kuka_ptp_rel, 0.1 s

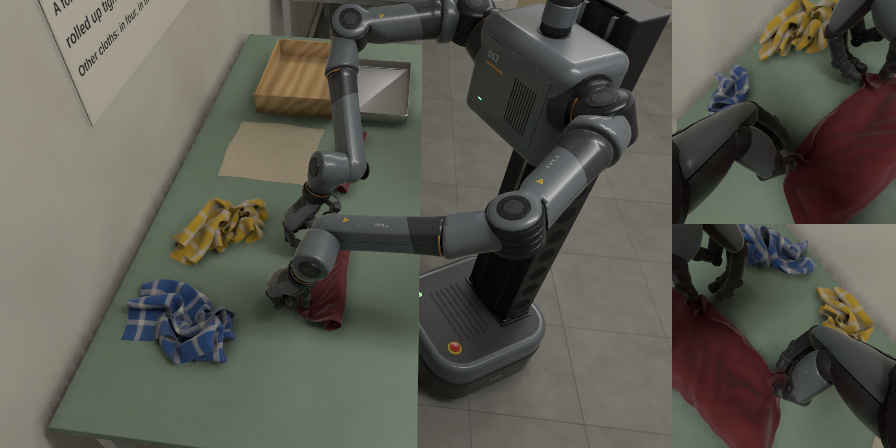R joints 83 40 -105 96 61 -56 105, 590 -35 33, -24 13 -96, 93 -27 -27, 19, tips 17 29 124, 25 64 125, 6 64 125, -13 41 67. L joints 69 39 -80 68 86 -49 2, 678 114 35, -21 11 -97, -74 63 23, 19, tips 16 -29 124, 25 -65 124, 6 -64 124, -13 -40 66. Torso joints 665. Base. Camera 857 720 963, -28 -62 -73, -92 40 1

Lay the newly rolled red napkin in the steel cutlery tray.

R: PTP_REL {A1 0.39, A2 0.85, A3 0.10, A4 1.32, A5 -0.57, A6 -0.68, A7 0.81}
R: GRIP(18.8)
L: PTP_REL {A1 0.07, A2 0.98, A3 0.42, A4 0.65, A5 -0.03, A6 0.03, A7 0.22}
L: GRIP(18.4)
